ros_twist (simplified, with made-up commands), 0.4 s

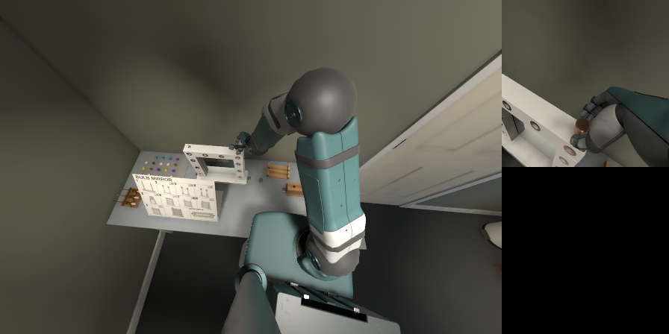R 445 349 347, -8 38 -92, 98 20 0, 35, tips 15 22 124, 22 71 125, 4 71 125. Base. Head 12 62. Camera 3 187 1028, 46 10 -88, 22 -98 0

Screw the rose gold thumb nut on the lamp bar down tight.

twist: {linear: {x: -0.002, y: 0.002, z: 0.002}, angular: {x: -0.30, y: -0.09, z: 0.36}}
gripper: {position: 0.035}
thumb: {thumb_x: 0.000, thumb_y: 0.000, thumb_z: 0.000}
index: {index_x: 0.000, index_y: 0.000, index_z: 0.000}
middle: {middle_x: 0.000, middle_y: 0.000, middle_z: 0.000}
cmd_vel: {linear: {x: 0.000, y: 0.000}, angular: {z: 0.000}}
head: {pan: 0.00, tilt: 0.00}
